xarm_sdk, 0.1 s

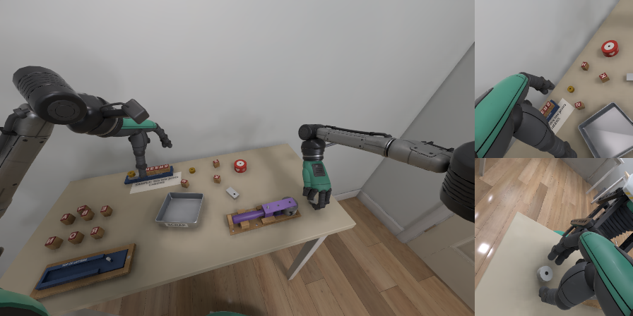R 507 -182 28, 1 -1 -100, -97 -23 0, 44, tips 15 17 124, 24 76 125, 6 76 125, -10 40 63, -21 39 57. L 430 282 223, 0 0 -100, -100 0 0, 96, tips 15 12 123, 23 -106 124, 6 -106 125, -10 -40 67, -22 -39 60. Base. Camera 151 14 488, 75 13 -65, 16 -99 -2
right.set_servo_cartesian([507.4, -182.0, 28.2, -179.8, -0.4, -76.8])
right.set_gripper_position(388)
right.move_thumb(15.0, 17.3, 124.3)
right.move_index(23.6, 76.1, 125.4)
right.move_middle(6.4, 76.1, 124.9)
right.move_ring(-9.7, 40.4, 63.5)
right.move_little(-21.5, 39.3, 56.9)
left.set_servo_cartesian([430.2, 282.5, 222.6, 180.0, 0.0, -90.0])
left.set_gripper_position(850)
left.move_thumb(15.2, 12.3, 123.0)
left.move_index(23.2, -105.6, 124.3)
left.move_middle(6.0, -106.2, 125.3)
left.move_ring(-9.9, -39.8, 66.5)
left.move_little(-21.6, -39.4, 59.8)
base.move(0.0, 0.0, 0.0)

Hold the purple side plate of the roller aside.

right.set_servo_cartesian([504.8, -178.4, 64.0, -179.9, -0.4, -76.9])
right.set_gripper_position(392)
right.move_thumb(15.1, 16.9, 124.3)
right.move_index(23.5, 76.4, 125.4)
right.move_middle(6.3, 76.2, 124.9)
right.move_ring(-9.7, 40.4, 65.4)
right.move_little(-20.8, 38.7, 59.0)
left.set_servo_cartesian([429.8, 282.4, 222.8, 180.0, 0.0, -90.0])
left.move_thumb(15.1, 12.0, 123.1)
left.move_index(22.6, -105.7, 124.2)
left.move_middle(5.5, -106.2, 125.3)
left.move_ring(-10.1, -39.8, 67.0)
left.move_little(-21.4, -39.5, 59.8)
base.move(0.1, 0.2, 0.0)
